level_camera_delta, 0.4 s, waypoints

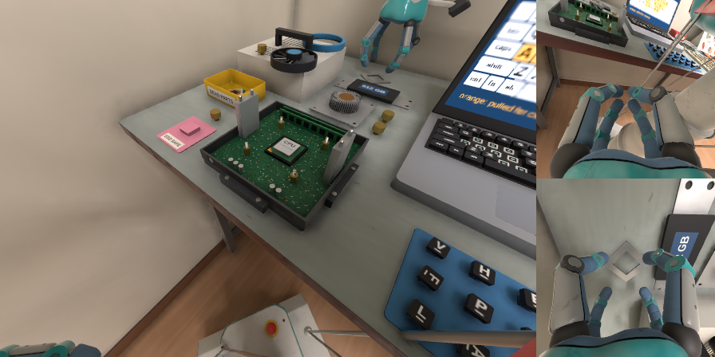R 268 173 506, -1 100 0, -99 -1 -10, 62, tips 0 -38 123, 38 0 123, 0 38 123, -38 0 123. L -126 192 -26, 81 26 52, 41 -89 -19, 13, tips 0 14 123, 13 0 124, 0 -13 124, -13 0 123. Base. Head -21 50. Camera 1064, 0 77 64, 100 0 0

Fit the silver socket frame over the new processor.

R500530498500500500501t500500500i500500500m500500500r500500500 L500500500500500500499t500500500i500500500m500500500r500500500 B500500500
